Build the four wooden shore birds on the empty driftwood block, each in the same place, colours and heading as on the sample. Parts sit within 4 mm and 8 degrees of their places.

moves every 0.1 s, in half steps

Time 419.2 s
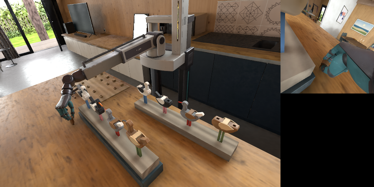C533 R378641420519593468475473407015t516530622i524560622m506559623r492529571l483530562e391601479

R498478502
R498468502r500499496l500501498
R500462500
R500474500
hold
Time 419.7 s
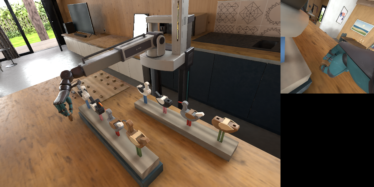C533 R378634421519593468475473407015t516530622i524560622m506559623r492528567l483531559e391594479

Rt499508497r500501498
hold
R498496500
R500474500
R502448500
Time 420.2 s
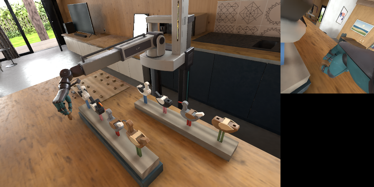C533 R378630421519593468475473407015t515530622i524560622m506559623r492529566l483531559e391592479

R512424497
R522408493
R537408488500502500500
R551408485502504500500
R557412484502504500500
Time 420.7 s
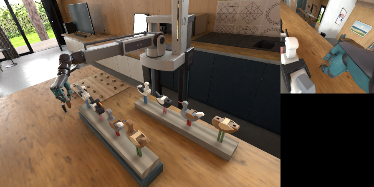C533 R387606418518593469473474407015t515530622i524560622m506559623r492529566l483531559e399571477

R559412484500504500500
R561416484500504498500
R565420482502506498500
R576430477502506498500
R584442475502506500500
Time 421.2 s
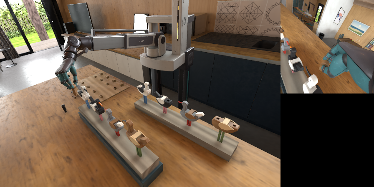C533 R407584412516594469468475409015t515530622i524560622m506559623r492529566l483531559e418552473

R592460476502506500500
R596474474502506498500
R600484471500506498500
R600490471500506498500
R602496473502506498500
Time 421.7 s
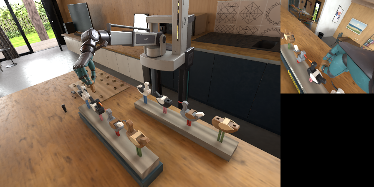C533 R434579405515594470462477410015t515530622i524560622m506559623r492529566l483531559e444546468

R602500473502508498500
R602506471502508500500
R600510471502506500500
R600514473502506498500
R600514473502506498500
